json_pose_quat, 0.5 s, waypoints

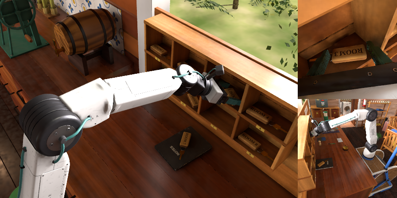R 975 -108 338, 81 -37 -46, -41 -91 0, 87. Camera 271 -510 1008, 46 57 -68, 77 -63 -1
{"arm": {"position": [0.975, -0.108, 0.338], "rotation": [0.111, 0.835, -0.178, 0.509], "gripper": 0.087}}

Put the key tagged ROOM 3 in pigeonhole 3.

{"arm": {"position": [0.937, -0.095, 0.356], "rotation": [0.109, 0.834, -0.179, 0.510], "gripper": 0.090}}
